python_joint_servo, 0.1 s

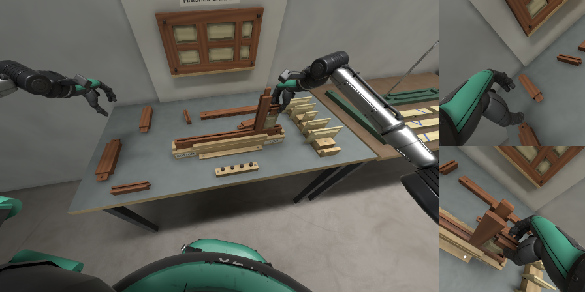R joints 66 31 -50 80 54 -72 13, 632 -129 959, -3 2 -100, 92 39 -2, 20, tips 17 33 125, 23 69 125, 4 68 123, -10 40 66, -22 39 60. L joints 75 96 -75 104 71 -40 28, 505 508 994, 18 3 -98, -97 -17 -18, 56, tips 15 -11 125, 23 -82 125, 6 -82 125, -10 -40 66, -21 -39 60. Torso joints 271. Base. Head 10 46. Camera 121 14 1319, 62 12 -78, 17 -99 -2
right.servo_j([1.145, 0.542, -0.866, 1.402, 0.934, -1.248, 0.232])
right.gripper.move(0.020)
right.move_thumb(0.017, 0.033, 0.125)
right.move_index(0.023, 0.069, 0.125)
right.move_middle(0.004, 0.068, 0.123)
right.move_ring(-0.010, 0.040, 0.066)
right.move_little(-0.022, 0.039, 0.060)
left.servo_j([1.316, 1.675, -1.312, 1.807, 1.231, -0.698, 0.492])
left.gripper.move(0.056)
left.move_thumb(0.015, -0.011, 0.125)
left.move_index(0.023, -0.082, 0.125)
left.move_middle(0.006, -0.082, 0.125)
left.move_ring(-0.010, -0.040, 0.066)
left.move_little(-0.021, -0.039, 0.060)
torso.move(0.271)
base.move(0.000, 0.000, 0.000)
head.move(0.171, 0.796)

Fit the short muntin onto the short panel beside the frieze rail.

right.servo_j([1.130, 0.543, -0.869, 1.399, 0.928, -1.232, 0.229])
right.gripper.move(0.006)
right.move_thumb(0.018, 0.057, 0.116)
right.move_index(0.022, 0.057, 0.122)
right.move_middle(0.004, 0.057, 0.119)
right.move_little(-0.021, 0.039, 0.060)
left.move_thumb(0.015, -0.012, 0.125)
